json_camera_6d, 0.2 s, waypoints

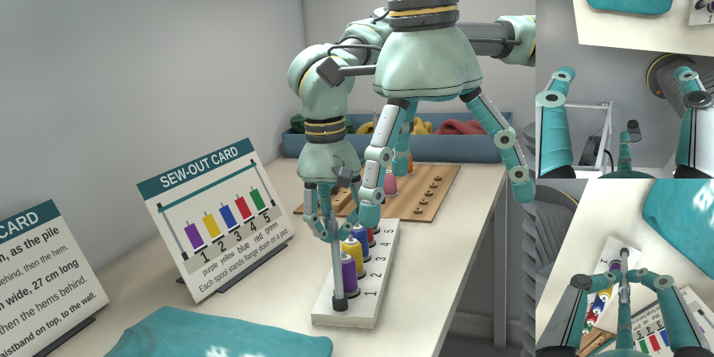R 102 83 885, 11 95 30, -93 -1 37, 8, tips 0 -12 145, 9 5 145, -12 6 145. L 155 8 550, 11 95 29, -12 -28 95, 142, tips 0 82 147, 71 -41 147, -71 -41 147. Camera 506, -11 -95 -29
{"right": {"position": [0.102, 0.083, 0.885], "rotation": [-0.356, 0.319, -0.878, -0.928, -0.007, 0.373], "gripper": 0.008, "thumb": [0.000, -0.012, 0.145], "index": [0.009, 0.005, 0.145], "middle": [-0.012, 0.006, 0.145]}, "left": {"position": [0.155, 0.008, 0.550], "rotation": [-0.986, 0.146, -0.086, -0.124, -0.279, 0.952], "gripper": 0.142, "thumb": [0.000, 0.082, 0.147], "index": [0.071, -0.041, 0.147], "middle": [-0.071, -0.041, 0.147]}}

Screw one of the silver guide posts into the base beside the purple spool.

{"right": {"position": [0.102, 0.082, 0.885], "rotation": [-0.813, 0.264, -0.518, -0.570, -0.181, 0.802], "gripper": 0.000, "thumb": [0.000, 0.000, 0.138], "index": [-0.010, -0.005, 0.132], "middle": [0.006, -0.005, 0.133]}, "left": {"position": [0.155, 0.008, 0.549], "rotation": [-0.985, 0.146, -0.088, -0.126, -0.278, 0.952], "gripper": 0.142, "thumb": [0.000, 0.082, 0.147], "index": [0.071, -0.041, 0.147], "middle": [-0.071, -0.041, 0.147]}}
